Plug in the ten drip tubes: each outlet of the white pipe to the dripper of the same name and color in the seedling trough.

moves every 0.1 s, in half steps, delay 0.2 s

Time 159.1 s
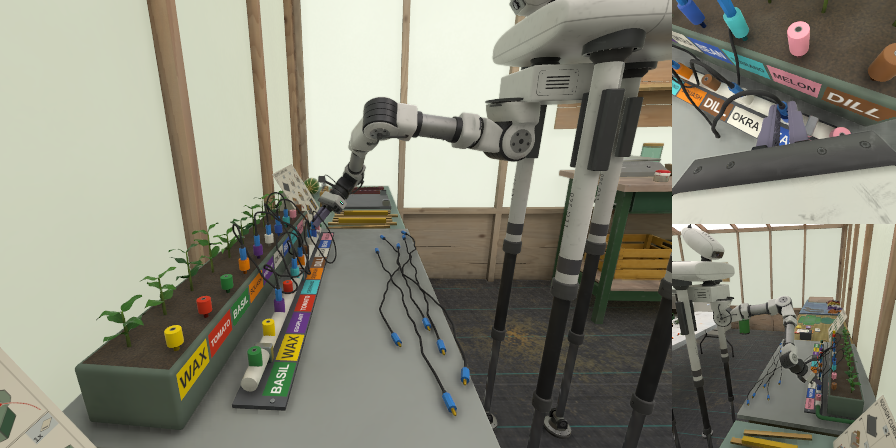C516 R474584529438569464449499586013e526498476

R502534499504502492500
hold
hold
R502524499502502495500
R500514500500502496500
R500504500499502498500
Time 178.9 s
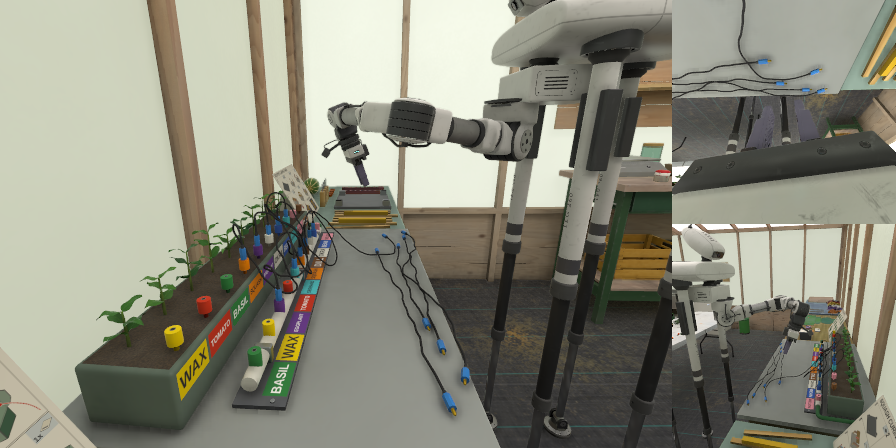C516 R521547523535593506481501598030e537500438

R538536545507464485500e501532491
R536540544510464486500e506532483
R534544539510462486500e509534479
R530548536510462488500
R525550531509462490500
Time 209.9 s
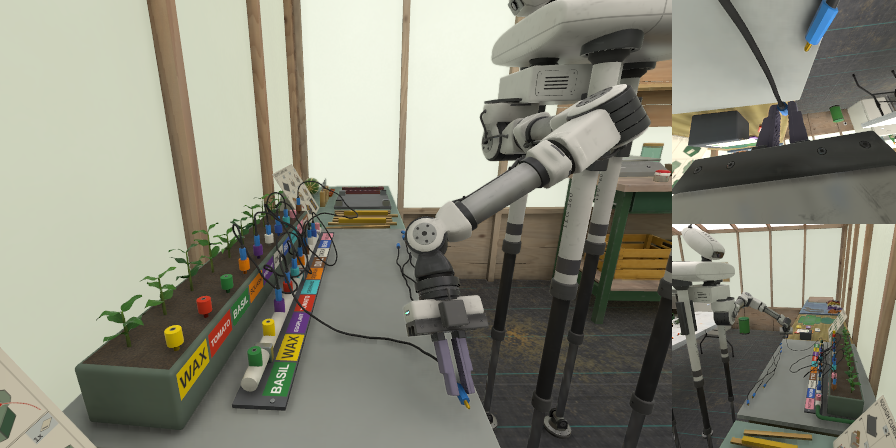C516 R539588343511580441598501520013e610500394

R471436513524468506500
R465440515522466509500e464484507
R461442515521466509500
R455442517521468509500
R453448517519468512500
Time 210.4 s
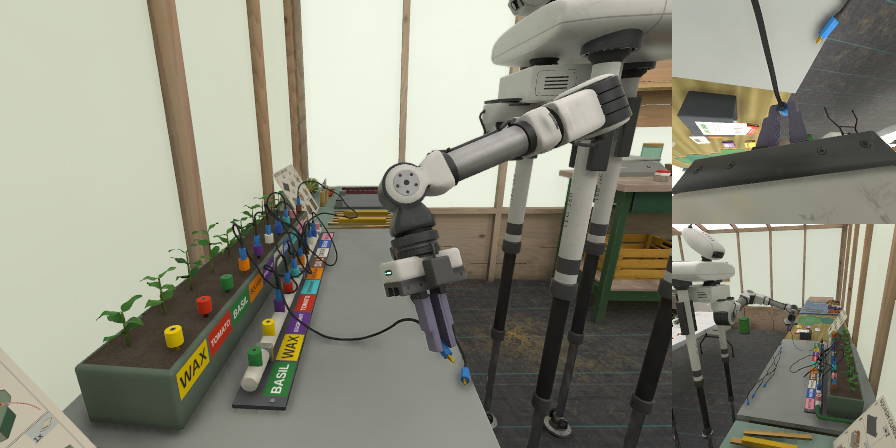C516 R532573346519590461589501545013e604497395

R449452519518468515500
R448454520518468515500
R444458521518468515500
R442462522517468517500
R439464520515468518500e454500515
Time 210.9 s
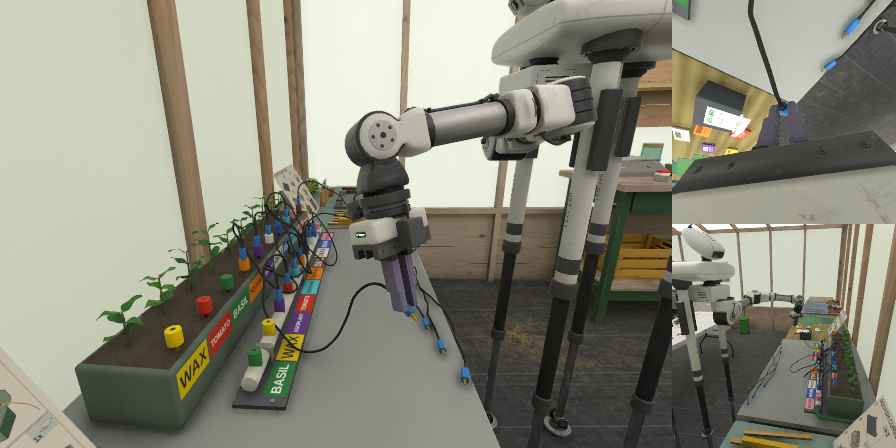C516 R518559351515598485571500571013e590497398

R437466521513468519500e455496517
R434470523514468520500
R434474523512468521500
R434478523510468522500
R432482523510468522500
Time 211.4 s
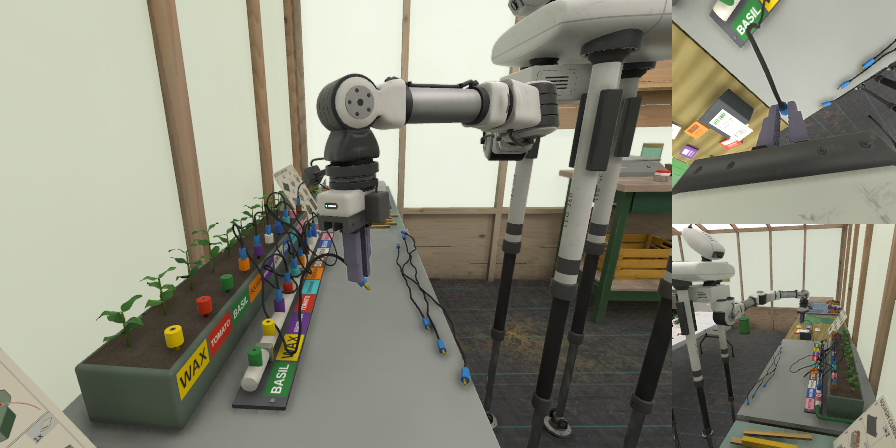C516 R502551357500600500548500588013e579498402

R429484522508468522500
R429486522507468523500e482500509
R429490522505468524500e491498505
R431492521505468526500e494502500
R429496520503470526500e496506500
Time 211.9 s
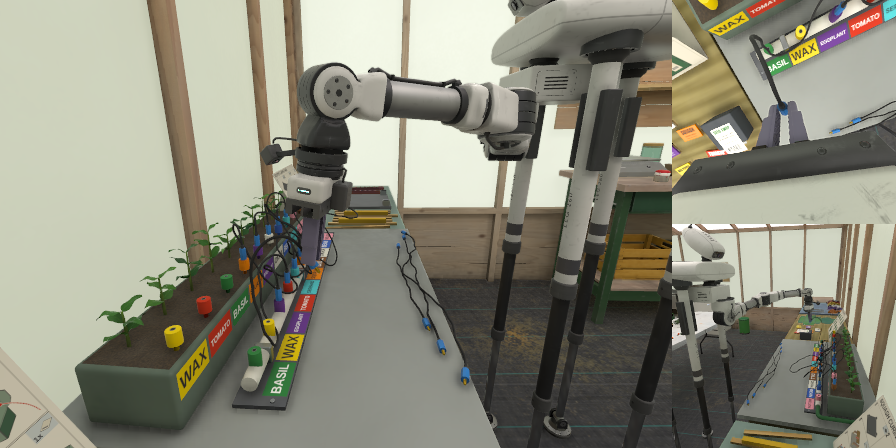C516 R484547363480598505521500598013e573499404

R427500521503470525500
R427502521501468525500
R429506520499468526500
R430510518497468527500
R429514516496468525500e491506505
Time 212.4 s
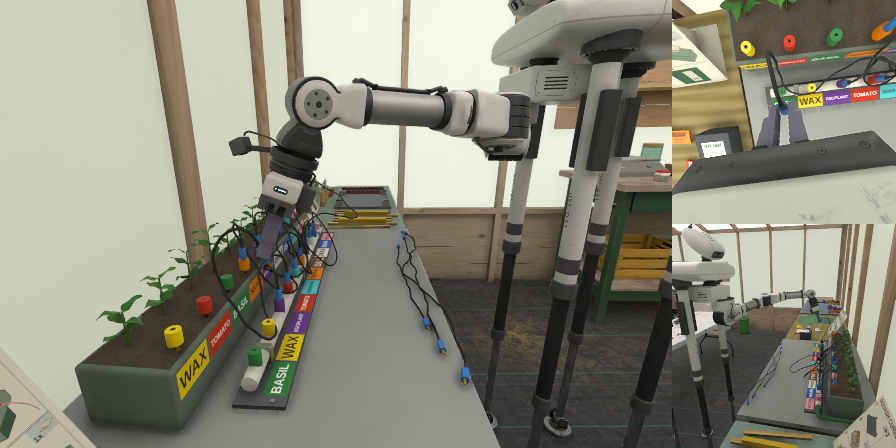C516 R465546368458591498493499600013e572501405

R429520516495470526500e483506506
R430522518494470524500e481508511
R433530514492468524500e475510514
R438536510491468522500e473508519
R450538508491472521500
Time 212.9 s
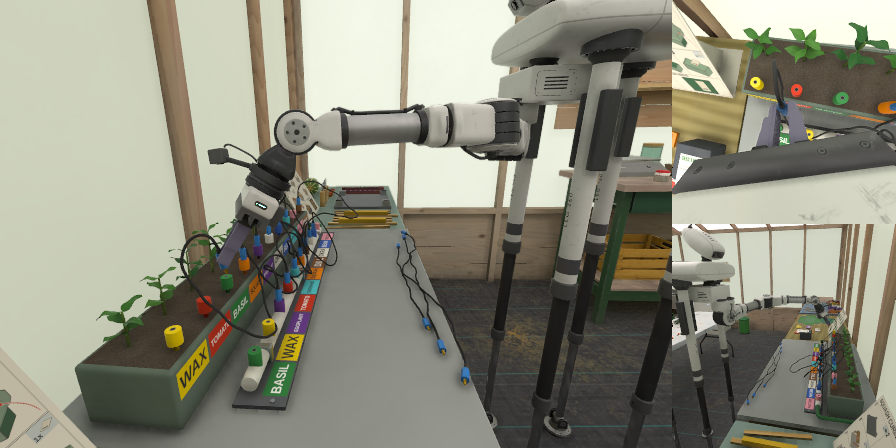C516 R449551371444581483468499595013e568503406

R464534507492478518500
R480526503494486513500
R490516502496492508500
R497506499499496503500
hold
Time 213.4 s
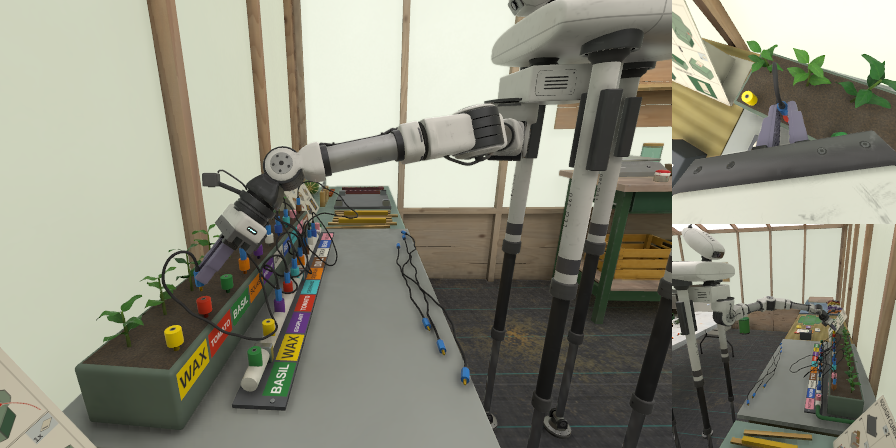C516 R439559373438571466451499587013e563505410

hold
R500500500
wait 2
R503510501499500503500
R504518505498500505500
R504520505
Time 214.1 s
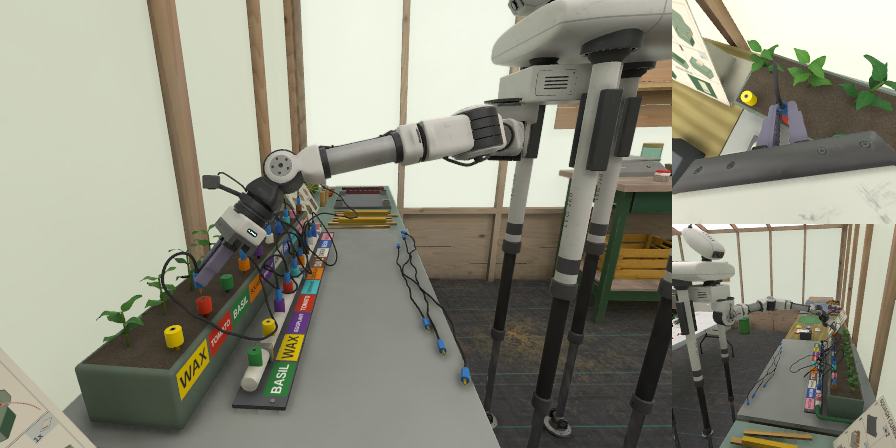C516 R439560373438570465450498586013e562506410

R501514502
R500512500
R500512500
R500516500
R500522500501500497500
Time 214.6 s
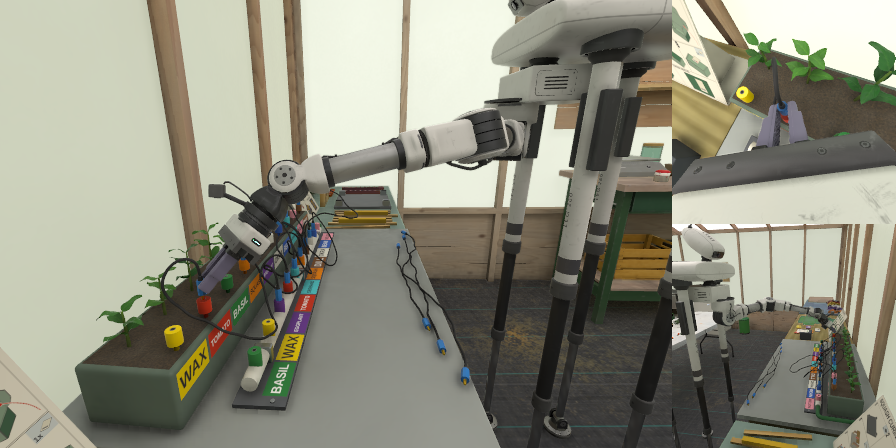C516 R439563373436568464450498586013e563507409

R500530500502500495500e489508506
R500536500
R500538500502500495500
R502544499504500492500
R501548497
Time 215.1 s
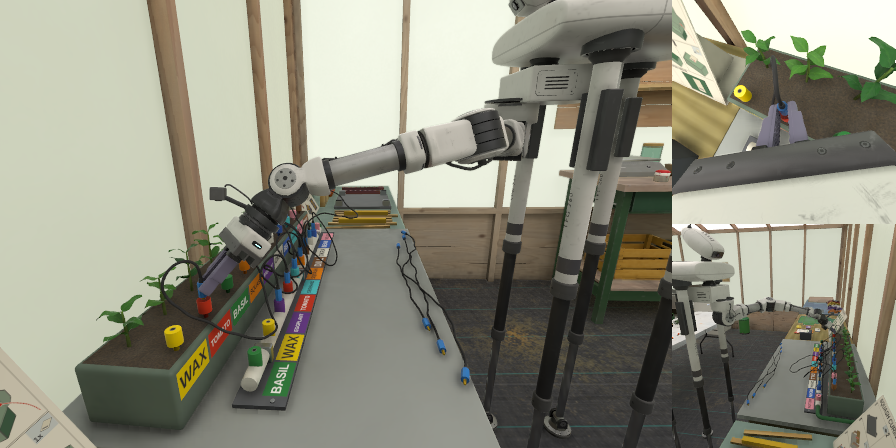C516 R439565374436568464450498586013e563508409

R501550497505498490500
R502544499
hold
hold
R502532499502500495500
R502520499
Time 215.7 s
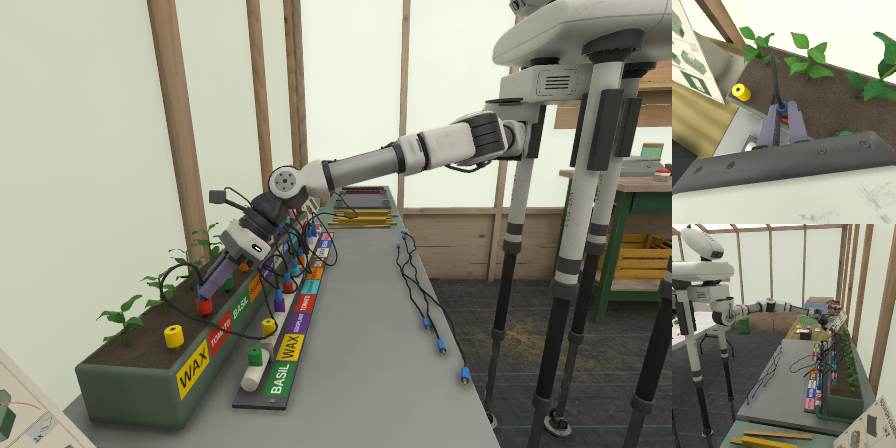C516 R439566373437569464450498586013e562509410

R500508500501500497500
R500498500500498500500
R500496500
hold
hold
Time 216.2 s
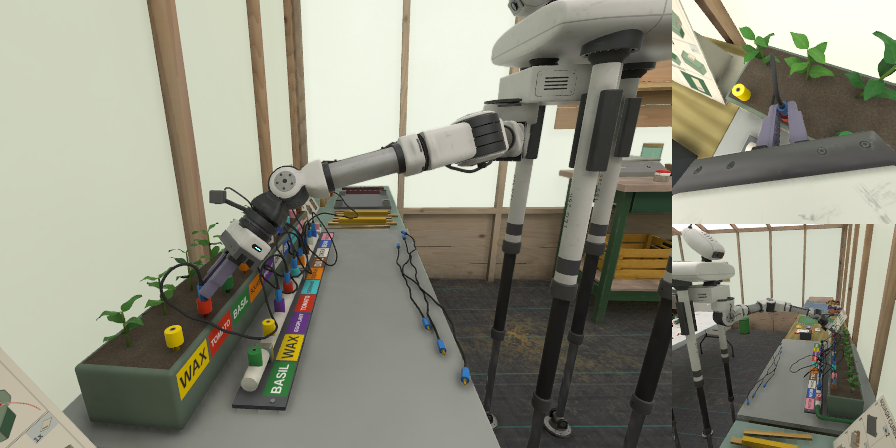C516 R439566373437569464450498586013e563509409

R500498500500500500514
R500500500
hold
hold
hold
hold
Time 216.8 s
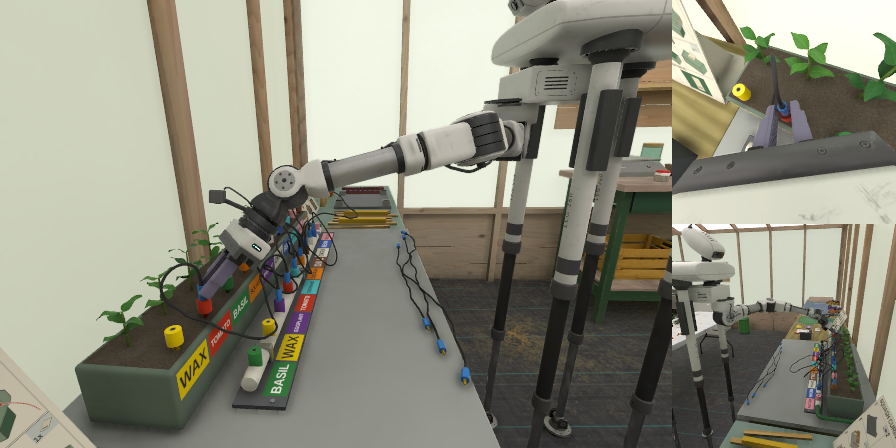C516 R439566373437569464449498586026e563509409

R502502499
hold
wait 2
R513484506500502500504e510478492
R528466513501504497500
R542448514505512490500
